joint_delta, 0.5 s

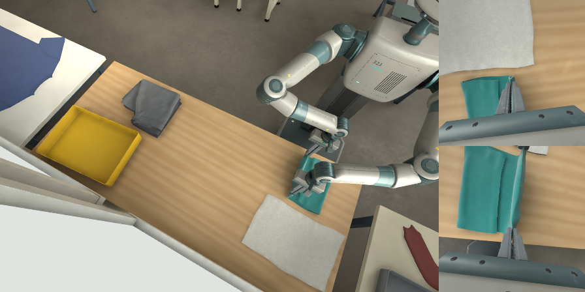R joints 90 26 -107 127 72 -83 103, 470 -100 884, 14 -9 -99, 1 -100 9, 5. L joints 86 2 -98 69 83 -73 70, 697 -94 890, 14 -9 -99, 1 -100 9, 4. Torso joints 725. Base. Camera 1076 -322 1986, -34 -17 -92, -49 87 1

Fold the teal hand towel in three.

R504332492398568402564497 L469650542628504590460496 T499
